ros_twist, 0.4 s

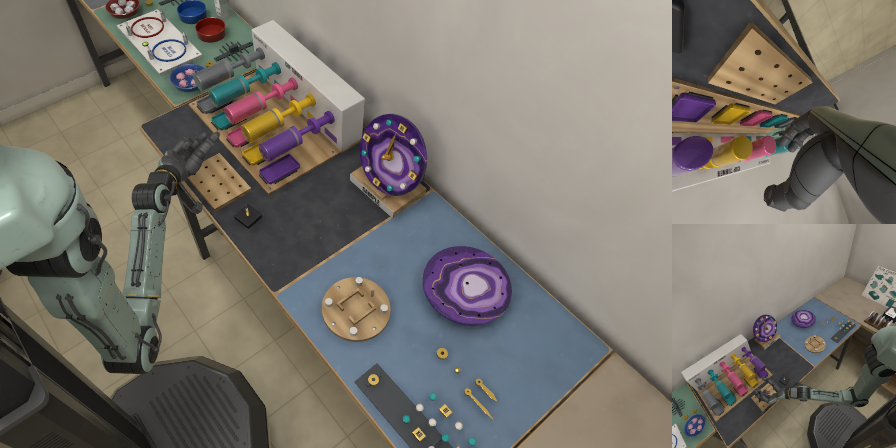R 502 361 164, 95 23 21, -2 71 -71, 69, tips 20 12 149, 31 100 150, 8 101 150, -13 49 80. Base. Camera 131 -614 1210, 36 44 -82, 78 -63 1

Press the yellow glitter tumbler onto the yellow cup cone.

finished: true
